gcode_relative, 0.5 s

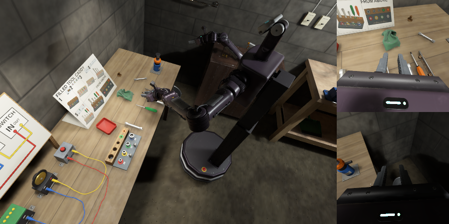R 637 -282 223, 83 3 -56, 3 -100 -1, 30. L 535 390 143, 81 4 -59, 4 -100 0, 24. Base. Camera -51 1022 1100, 31 -52 -79, -76 -64 13

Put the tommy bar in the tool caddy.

T1 G91 G1 X5.3 Y1.8 Z-2.7 A0.0 B0.2 C0.0 S30.0
T2 G91 G1 X4.8 Y1.7 Z-3.4 A0.0 B0.2 C0.0 S23.9
M100 (base) -23.0 -9.3 0.0
